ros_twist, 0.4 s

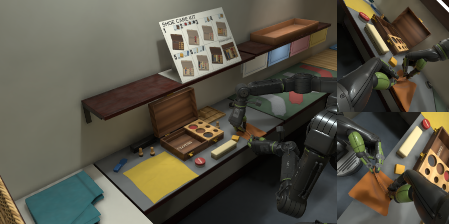R 527 35 29, 0 -50 -87, -1 87 -50, 0, tips 16 39 125, 23 51 126, 4 48 125, -10 43 56, -22 42 51. L 443 61 26, 78 -59 -21, -55 -81 20, 0, tips 12 -43 124, 24 -50 125, 6 -55 128, -10 -43 56, -22 -42 51. Base. Camera -309 1176 913, 69 -54 -48, -64 -77 -6

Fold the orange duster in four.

right_twist: {linear: {x: -0.008, y: -0.001, z: -0.001}, angular: {x: 0.00, y: 0.00, z: 0.00}}
right_gripper: {position: 0.009}
right_thumb: {thumb_x: -0.004, thumb_y: -0.076, thumb_z: 0.020}
right_index: {index_x: 0.010, index_y: 0.064, index_z: 0.012}
right_middle: {middle_x: 0.003, middle_y: 0.060, middle_z: 0.012}
right_ring: {ring_x: 0.001, ring_y: -0.005, ring_z: 0.015}
right_little: {little_x: 0.000, little_y: -0.004, little_z: 0.013}
left_twist: {linear: {x: 0.002, y: -0.004, z: -0.001}, angular: {x: -0.01, y: 0.00, z: 0.00}}
left_gripper: {position: 0.010}
left_thumb: {thumb_x: -0.005, thumb_y: 0.078, thumb_z: 0.020}
left_index: {index_x: 0.010, index_y: -0.061, index_z: 0.013}
left_middle: {middle_x: 0.003, middle_y: -0.058, middle_z: 0.014}
left_ring: {ring_x: 0.001, ring_y: 0.003, ring_z: 0.015}
left_little: {little_x: 0.001, little_y: 0.004, little_z: 0.016}
cmd_vel: {linear: {x: 0.000, y: 0.000}, angular: {z: 0.000}}
